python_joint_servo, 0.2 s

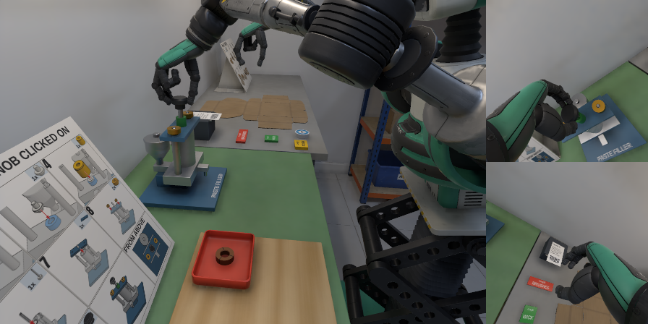R joints 123 65 -81 104 -100 87 -138, 547 -280 281, 1 0 -100, 100 -6 1, 42, tips 15 18 124, 24 76 126, 6 75 125, -10 40 66, -21 39 60. L joints 131 24 -104 79 84 -73 63, 645 64 241, 1 -2 -100, -99 -11 -1, 33, tips 15 -22 124, 24 -69 125, 7 -70 125, -10 -43 56, -22 -42 51. Torso joints 181. Base. Camera 358 685 422, 19 -87 -46, -98 -22 2
right.servo_j([2.140, 1.129, -1.408, 1.818, -1.741, 1.527, -2.414])
right.gripper.move(0.042)
right.move_thumb(0.015, 0.018, 0.124)
right.move_index(0.024, 0.076, 0.126)
right.move_middle(0.006, 0.075, 0.125)
right.move_ring(-0.010, 0.040, 0.066)
right.move_little(-0.021, 0.039, 0.060)
left.servo_j([2.284, 0.418, -1.820, 1.374, 1.466, -1.282, 1.092])
left.gripper.move(0.033)
left.move_thumb(0.015, -0.022, 0.124)
left.move_index(0.024, -0.069, 0.125)
left.move_middle(0.007, -0.070, 0.125)
left.move_ring(-0.010, -0.043, 0.056)
left.move_little(-0.022, -0.042, 0.051)
torso.move(0.181)
base.move(0.000, 0.000, 0.000)

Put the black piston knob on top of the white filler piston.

left.servo_j([2.283, 0.418, -1.821, 1.373, 1.465, -1.282, 1.093])
left.gripper.move(0.030)
left.move_thumb(0.014, -0.021, 0.124)
left.move_ring(-0.010, -0.044, 0.055)
left.move_little(-0.021, -0.042, 0.051)
base.move(0.000, 0.000, -0.001)
